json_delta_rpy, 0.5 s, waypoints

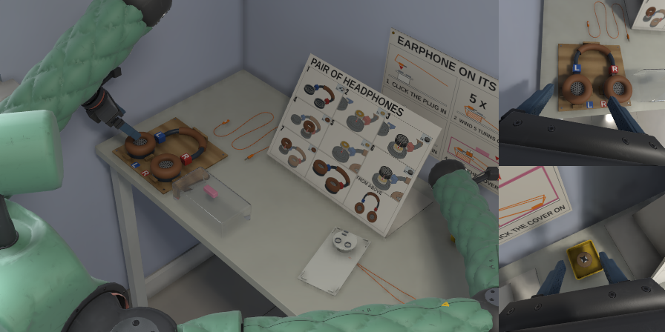R 963 -456 91, 52 -23 -82, -41 -91 0, 63. L 713 410 120, 52 -24 -82, -43 -90 0, 100. Camera -327 -737 1324, 60 44 -67, 59 -81 1

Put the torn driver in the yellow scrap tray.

{"right": {"position": {"x": -23.0, "y": 10.2, "z": 45.1}, "rotation": {"roll": 0.0, "pitch": 0.0, "yaw": 0.1}, "grip": 0.64}, "left": {"position": {"x": -0.1, "y": 0.1, "z": 0.0}}}
